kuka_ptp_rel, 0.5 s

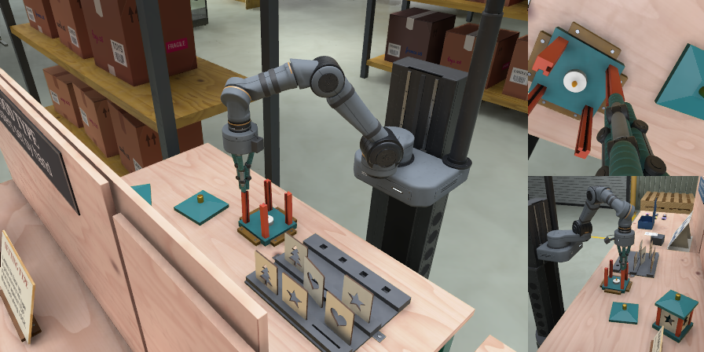R joints -22 58 31 77 -25 87 -134, 534 -181 155, -1 0 -100, 96 -29 -1, 2. Torso joints 731. Base. Camera 1196 726 914, -53 -65 -54, -76 64 -3

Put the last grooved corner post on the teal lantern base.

PTP_REL {A1 -1.01, A2 1.29, A3 2.68, A4 1.56, A5 1.86, A6 -5.10, A7 1.67}
GRIP(0.0)
